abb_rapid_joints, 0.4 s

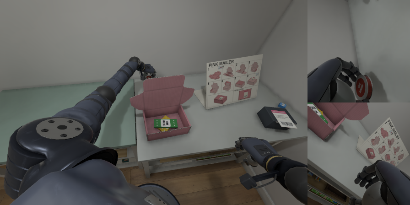R joints 104 53 -125 137 28 -54 65, 445 -147 946, 23 -14 -96, 76 64 9, 29, tips 15 25 124, 21 69 125, 4 69 125, -12 70 121, -27 72 109. L joints 50 40 -22 44 60 -50 -61, 705 523 876, 24 34 -91, -85 53 -3, 48, tips 14 -16 124, 21 -80 125, 4 -78 125, -12 -71 121, -27 -73 109. Torso joints 713. Base. Head 36 48. Camera 116 45 1423, 54 39 -74, 59 -81 0
T_ROB_R: MoveAbsJ [103.6,52.9,-125.3,137.0,28.4,-54.2,64.6], vmax, fine, tool0;
T_ROB_R: g_MoveTo 29.1;
T_ROB_R: Set_thumb [15.2,25.0,124.0];
T_ROB_R: Set_index [20.9,68.8,125.3];
T_ROB_R: Set_middle [4.3,69.5,125.2];
T_ROB_R: Set_ring [-12.2,69.8,121.1];
T_ROB_R: Set_little [-27.2,72.1,109.2];
T_ROB_L: MoveAbsJ [49.8,40.2,-22.4,44.4,60.2,-49.7,-61.2], vmax, fine, tool0;
T_ROB_L: g_MoveTo 48.0;
T_ROB_L: Set_thumb [14.4,-15.9,124.3];
T_ROB_L: Set_index [20.9,-79.7,125.3];
T_ROB_L: Set_middle [4.0,-78.1,125.4];
T_ROB_L: Set_ring [-12.1,-70.7,121.3];
T_ROB_L: Set_little [-27.5,-73.2,109.2];
Set_torso [713.1];
Set_base [0.0,0.0,0.0];
Set_head [36.0,48.1];

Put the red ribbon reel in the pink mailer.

T_ROB_R: g_MoveTo 29.2;
T_ROB_R: Set_thumb [15.3,24.7,124.1];
T_ROB_R: Set_index [20.9,68.9,125.3];
T_ROB_R: Set_middle [4.3,69.6,125.2];
T_ROB_R: Set_ring [-12.2,70.6,121.2];
T_ROB_R: Set_little [-27.3,72.0,109.2];
T_ROB_L: MoveAbsJ [33.5,54.3,-16.3,74.3,62.8,-56.9,-45.3], vmax, fine, tool0;
T_ROB_L: g_MoveTo 33.3;
T_ROB_L: Set_thumb [17.3,-47.0,116.3];
T_ROB_L: Set_index [20.4,-58.3,121.3];
T_ROB_L: Set_middle [4.3,-64.9,122.3];
T_ROB_L: Set_little [-27.5,-73.6,109.1];
Set_base [-0.1,0.0,0.0];
